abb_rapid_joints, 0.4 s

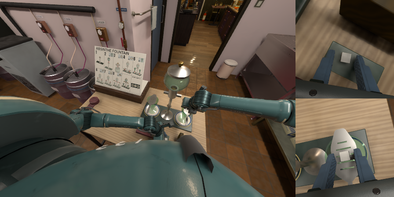R joints 84 27 -110 101 -130 65 87, 514 -83 160, 47 1 -88, 3 -100 0, 32. L joints 33 31 -78 104 -140 55 -3, 339 1 24, 13 -45 -88, -96 -29 0, 36. Torso joints 496. Base. Head 20 49. Camera 103 27 641, 62 23 -75, 35 -94 0
T_ROB_R: MoveAbsJ [83.8,27.0,-109.5,100.6,-130.0,64.6,86.7], vmax, fine, tool0;
T_ROB_R: g_MoveTo 32.1;
T_ROB_L: MoveAbsJ [32.8,30.7,-78.0,103.8,-140.0,54.8,-2.6], vmax, fine, tool0;
T_ROB_L: g_MoveTo 35.5;
Set_torso [496.2];
Set_base [0.0,0.0,0.0];
Set_head [20.4,48.7];

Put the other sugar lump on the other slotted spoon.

T_ROB_L: g_MoveTo 13.5;
